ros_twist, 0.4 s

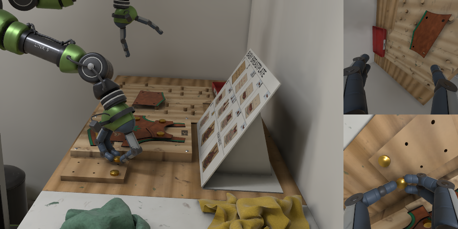R 395 -335 -4, 0 0 -100, -80 60 0, 13, tips 0 -16 129, 12 15 130, -12 14 130. L 442 269 196, 58 8 -81, -80 -11 -59, 126, tips 0 75 145, 12 -74 147, -12 -74 147. Base. Camera 465 -1261 453, 6 94 -33, 100 -5 4

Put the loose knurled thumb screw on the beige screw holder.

right_twist: {linear: {x: 0.000, y: 0.000, z: -0.012}, angular: {x: 0.00, y: 0.00, z: 0.00}}
right_gripper: {position: 0.000}
right_thumb: {thumb_x: 0.000, thumb_y: 0.000, thumb_z: 0.000}
right_index: {index_x: 0.000, index_y: 0.000, index_z: 0.000}
right_middle: {middle_x: 0.000, middle_y: 0.000, middle_z: 0.000}
left_twist: {linear: {x: 0.000, y: 0.000, z: 0.000}, angular: {x: 0.00, y: 0.00, z: 0.00}}
left_gripper: {position: 0.126}
left_thumb: {thumb_x: 0.000, thumb_y: 0.000, thumb_z: 0.000}
left_index: {index_x: 0.000, index_y: 0.000, index_z: 0.000}
left_middle: {middle_x: 0.000, middle_y: 0.000, middle_z: 0.000}
cmd_vel: {linear: {x: 0.000, y: 0.000}, angular: {z: 0.000}}
